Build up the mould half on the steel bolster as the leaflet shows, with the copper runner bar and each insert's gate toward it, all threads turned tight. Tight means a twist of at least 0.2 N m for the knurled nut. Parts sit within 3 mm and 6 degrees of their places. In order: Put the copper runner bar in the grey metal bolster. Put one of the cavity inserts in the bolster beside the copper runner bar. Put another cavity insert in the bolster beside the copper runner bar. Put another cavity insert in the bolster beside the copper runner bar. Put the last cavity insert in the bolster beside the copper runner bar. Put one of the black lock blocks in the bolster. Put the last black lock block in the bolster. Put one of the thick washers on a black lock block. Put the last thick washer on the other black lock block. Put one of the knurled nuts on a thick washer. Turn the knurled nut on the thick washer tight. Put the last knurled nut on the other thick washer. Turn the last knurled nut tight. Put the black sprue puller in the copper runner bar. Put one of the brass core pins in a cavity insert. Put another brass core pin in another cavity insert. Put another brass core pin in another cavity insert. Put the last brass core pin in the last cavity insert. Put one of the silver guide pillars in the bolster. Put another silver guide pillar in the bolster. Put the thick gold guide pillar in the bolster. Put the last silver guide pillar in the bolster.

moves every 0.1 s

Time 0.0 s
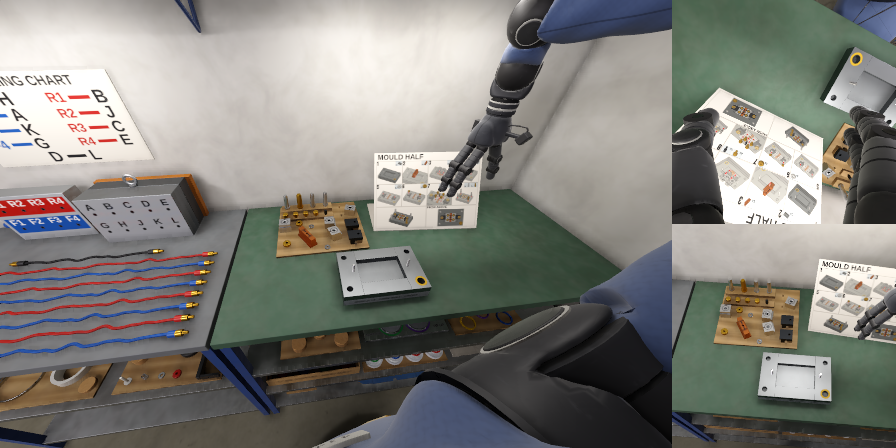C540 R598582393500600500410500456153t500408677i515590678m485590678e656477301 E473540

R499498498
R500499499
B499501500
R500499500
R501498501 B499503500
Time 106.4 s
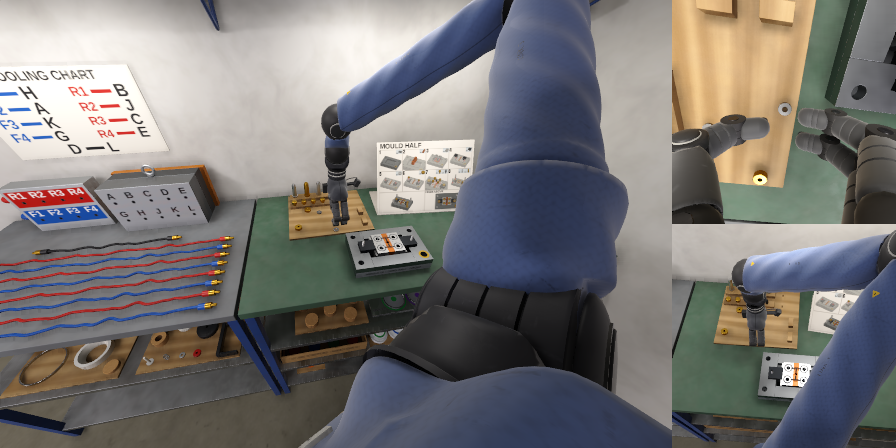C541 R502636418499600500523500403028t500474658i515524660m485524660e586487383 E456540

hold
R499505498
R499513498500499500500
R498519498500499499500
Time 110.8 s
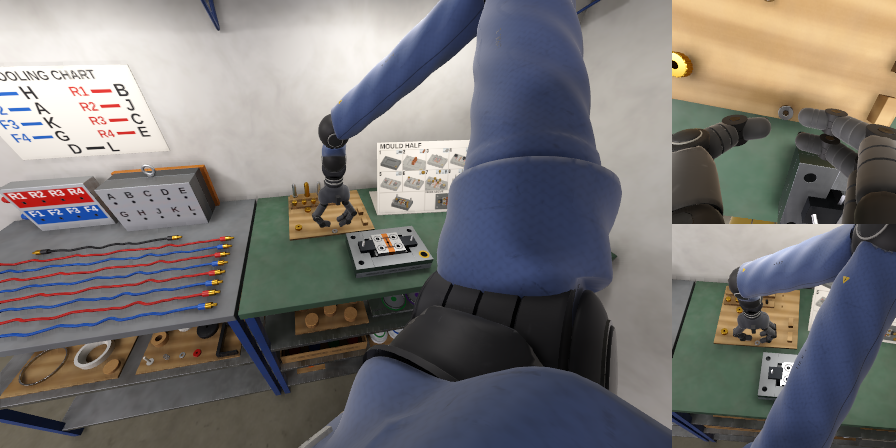C541 R500642415500600499593500536028t500474659i515524660m485524660e574480383 E456540

R500508499501477500500e496507506
R499508499500485500500e493506506
R499505498500493500500
R500501498
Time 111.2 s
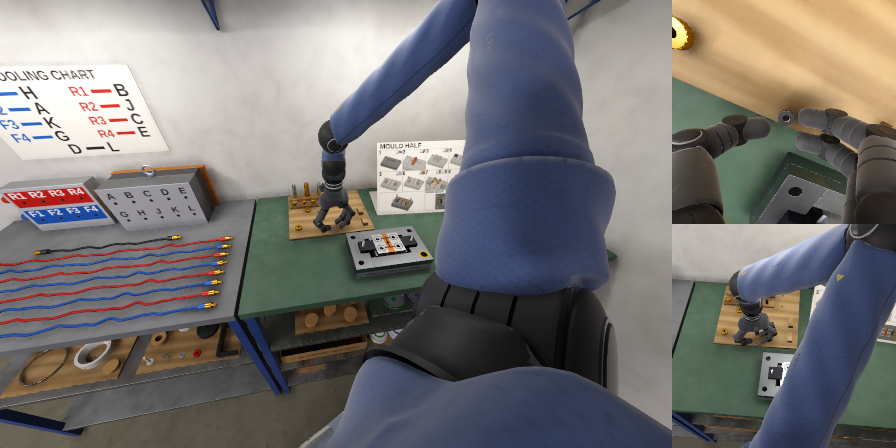C541 R500646415500600500585500553028t500474659i515524660m485524660e572481384 E456540

hold
hold
hold
hold
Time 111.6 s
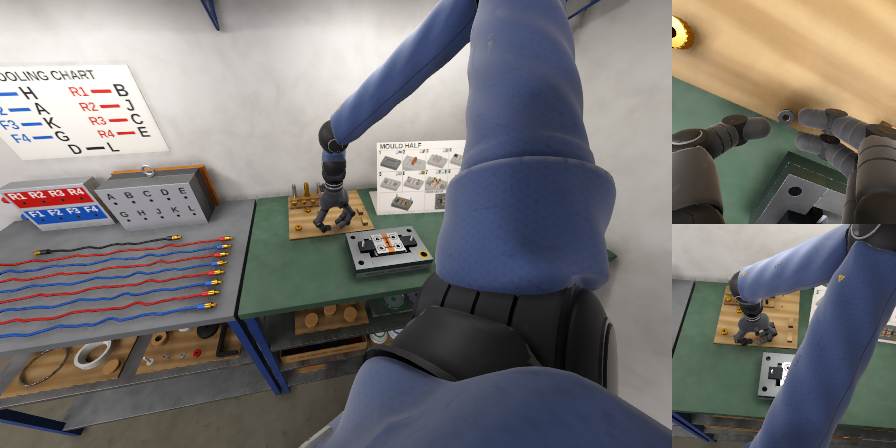C541 R500646415500600500585500553028t500474659i515524660m485524660e572481384 E456540

R500506499
R501513499
R501515499
R500512498
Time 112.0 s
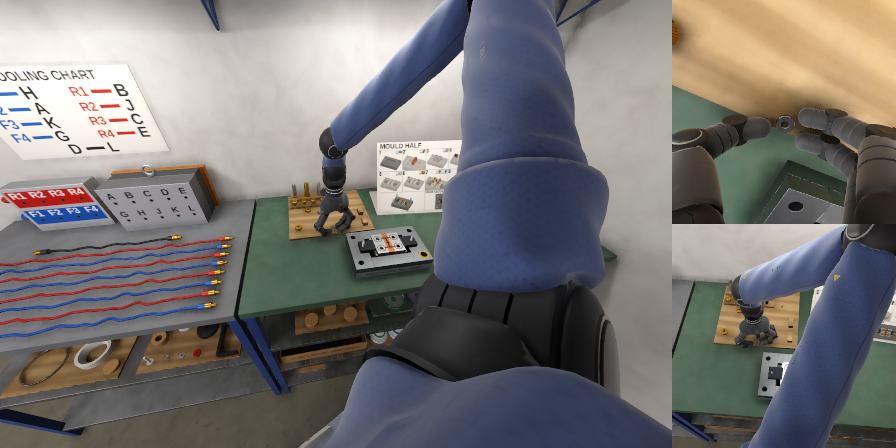C541 R500651415500600500585500553028t500474659i515524660m485524660e571484386 E456540

R500505498
R500502498t500506501i500496501m500496501
Rt500511501i500489501m500489501
hold
